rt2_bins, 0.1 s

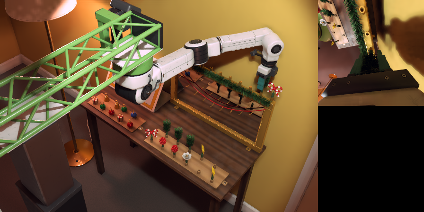R 939 -238 426, 0 0 -100, 100 -1 0, 37. Base. Camera -389 -743 1545, 55 48 -69, 65 -76 0

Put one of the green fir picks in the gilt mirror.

0 128 128 128 128 128 128 112 128 128 128
